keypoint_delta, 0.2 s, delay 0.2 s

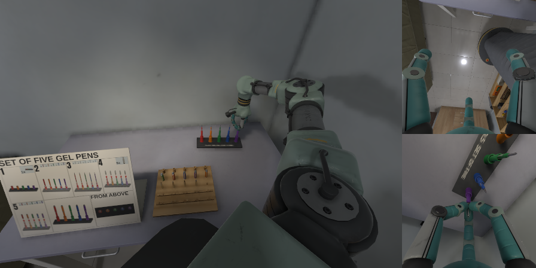R 205 551 663, 0 100 0, -1 0 100, 3, tips 0 -10 146, 8 4 146, -8 4 147. L -427 299 -37, -1 100 0, 71 1 70, 142, tips 0 82 147, 71 -41 147, -71 -41 147. Base. Head -45 42. Camera 668, 0 67 74, 100 0 0

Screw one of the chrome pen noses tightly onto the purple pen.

R500500499516499514483499484t500515491i485491490m516489489 L500500500 B500500500
